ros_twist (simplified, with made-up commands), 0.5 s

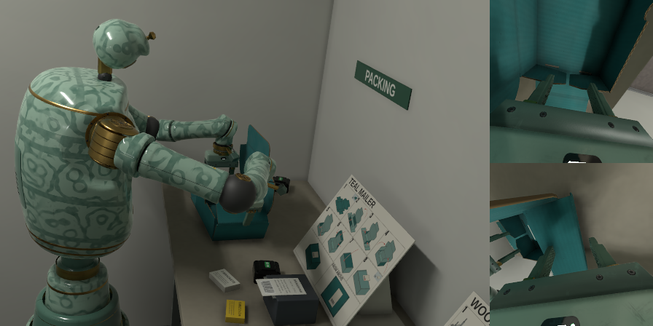R 489 -49 111, 3 46 -89, -6 -88 -46, 66. L 494 233 85, -1 0 -100, -100 6 1, 65. Base. Camera -111 -1577 869, 34 88 -34, 94 -32 10

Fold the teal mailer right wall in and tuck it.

right_twist: {linear: {x: 0.006, y: 0.083, z: -0.067}, angular: {x: -0.14, y: 0.02, z: 0.00}}
right_gripper: {position: 0.053}
left_twist: {linear: {x: 0.000, y: 0.000, z: 0.000}, angular: {x: 0.00, y: 0.00, z: 0.00}}
left_gripper: {position: 0.065}
cmd_vel: {linear: {x: 0.000, y: 0.000}, angular: {z: -0.002}}
